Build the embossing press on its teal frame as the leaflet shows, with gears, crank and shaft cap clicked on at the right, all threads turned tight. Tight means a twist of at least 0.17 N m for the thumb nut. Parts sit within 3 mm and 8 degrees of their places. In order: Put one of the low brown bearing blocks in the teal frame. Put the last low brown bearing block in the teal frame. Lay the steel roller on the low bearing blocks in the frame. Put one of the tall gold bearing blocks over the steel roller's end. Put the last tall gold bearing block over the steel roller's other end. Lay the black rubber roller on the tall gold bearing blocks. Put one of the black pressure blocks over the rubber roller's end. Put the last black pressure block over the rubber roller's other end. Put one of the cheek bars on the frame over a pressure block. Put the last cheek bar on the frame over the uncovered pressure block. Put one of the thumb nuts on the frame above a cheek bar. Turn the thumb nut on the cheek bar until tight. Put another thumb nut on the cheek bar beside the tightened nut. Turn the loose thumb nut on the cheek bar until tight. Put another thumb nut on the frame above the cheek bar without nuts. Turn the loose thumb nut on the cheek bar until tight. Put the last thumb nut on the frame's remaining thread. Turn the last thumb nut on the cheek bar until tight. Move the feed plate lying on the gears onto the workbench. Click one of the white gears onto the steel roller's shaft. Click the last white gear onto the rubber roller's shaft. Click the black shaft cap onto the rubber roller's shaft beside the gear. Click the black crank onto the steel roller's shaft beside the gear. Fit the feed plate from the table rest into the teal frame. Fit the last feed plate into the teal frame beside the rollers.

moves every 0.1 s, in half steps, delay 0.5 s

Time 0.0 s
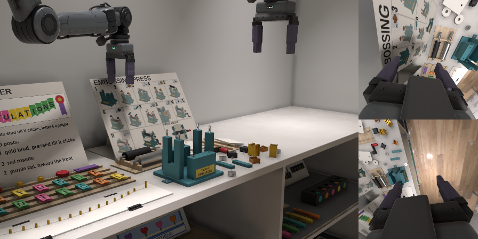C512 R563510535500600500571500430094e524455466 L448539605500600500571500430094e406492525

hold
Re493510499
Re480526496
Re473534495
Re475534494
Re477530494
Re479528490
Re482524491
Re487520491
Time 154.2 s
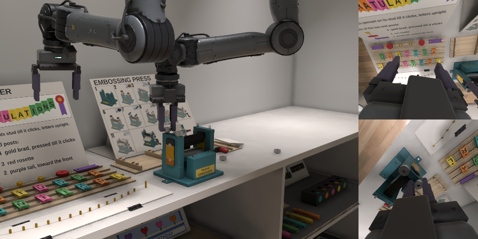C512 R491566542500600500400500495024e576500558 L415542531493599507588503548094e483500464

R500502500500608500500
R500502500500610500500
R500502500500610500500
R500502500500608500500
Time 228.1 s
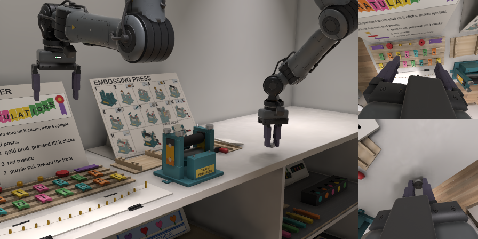C512 R580594607500600500595500532024e611487546 L415542531493599507588503548094e483500464

R435464459500404502500
R436464461498406500500
R436466461498406500500
R435466459500406500500
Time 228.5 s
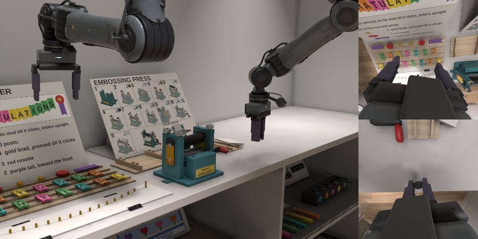C512 R563585597501600500541499591024e621480556 L415542531492599507588503548094e483500464

R435464459500406500500
R435464459500406500500
R434466461500406500500
R435466459498406500500
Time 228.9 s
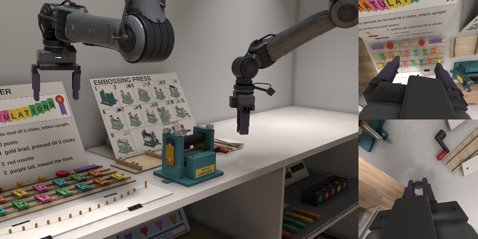C512 R549577587500600500468500595024e621478570 L415542531492599507588503548094e483500464

R435466459498406500500
R436466461500410500500
R447472467500428500500e413516552
R460480476500448500500e414486598
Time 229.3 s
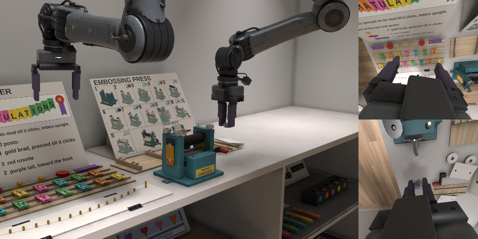C512 R534569578500600501413499549024e611482580 L415542531492599507588503548094e483500464

R472484485500456498500e417470604
R477490483498460498500e423470583
R479504484498468500500e444478550
R484518489498476500500e465488526
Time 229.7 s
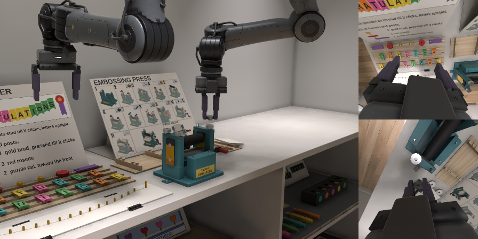C512 R520562569499600500401499484024e593489587 L415542530492599507588503548094e483500464

R491520492498488500500e481492515
R496514499e494492509
R500508500e501494504
hold
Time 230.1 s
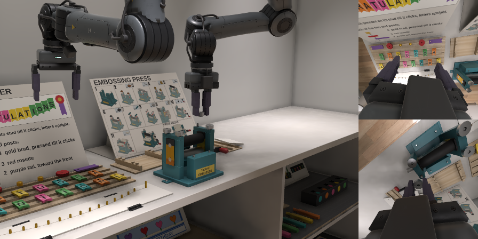C512 R515560566499600501411500454024e577483605 L415542531492599507588503548094e483500464

hold
R500500500
hold
hold
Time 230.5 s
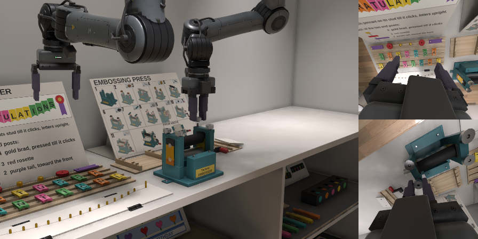C512 R514563565500600500414500450024e575482607 L415542531492599507588503548094e483500464

R500502500
R500504500
R500506500
R500508500
R500510500
R500510500500498500500
R500506500
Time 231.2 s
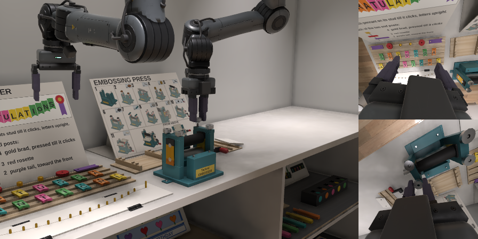C512 R514564565499600500414499450024e575482607 L415542531492599507588503548094e483500464

R500502500
hold
hold
R500502500500530500500
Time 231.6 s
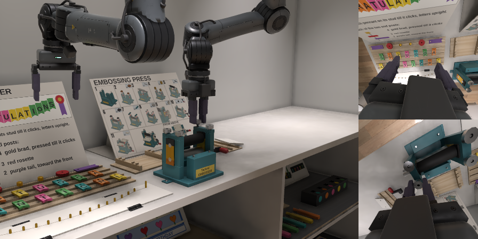C512 R514566565500600500413500450024e575482607 L415542531493599507588503548094e483500464

R500502500500562500500
R500502500500586500500
R500502500500604500500
R500502500500612500500
R500502500500614500500
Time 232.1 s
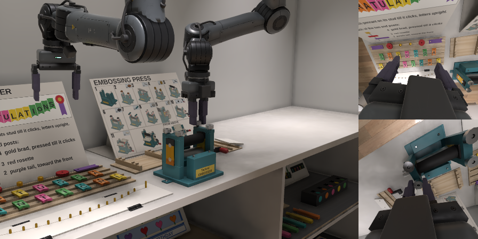C512 R514566565499600500412499452024e576482606 L415542531492599507588503548094e483500464

R500502500500614500500
R500502500500614500500
R500502498500614500500
R500502498500614500500
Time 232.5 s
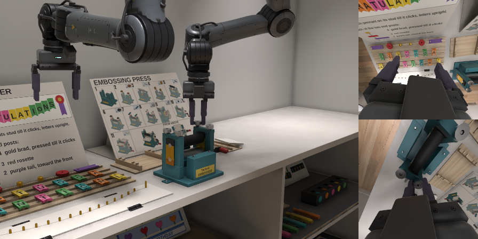C512 R514566565500600500402499519024e580486599 L415542531493599507588503548094e483500464

R500502498500616500500
R498502500500614500500
R496502497500614500500e523520390
R498502500500612500500e530512384
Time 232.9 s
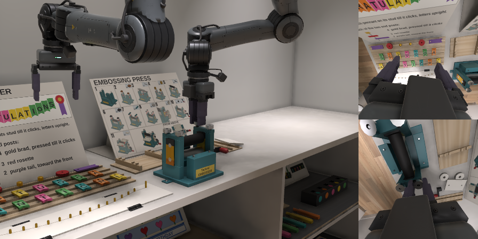C512 R514566565500600501451499587024e585491588 L415542531493599507588503548094e483500464

R498502500500596500500
R500502500500574500510
R500502500500542500508
hold
